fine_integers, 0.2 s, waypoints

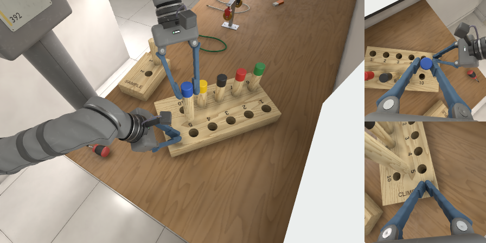R 683 -162 917, 37 44 -82, 61 -78 -14, 0. L 697 -86 1052, 35 -42 -84, -78 -62 -1, 28. Camera 836 -376 1427, -26 45 -85, 92 39 -7
68344,-16230,91689,-25989,-8296,-7191,0,69705,-8556,105151,25218,-12175,7552,2829

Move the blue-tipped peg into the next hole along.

68342,-16220,90495,-26018,-8263,-7059,32,66492,-4939,103755,25146,-12242,7378,1743
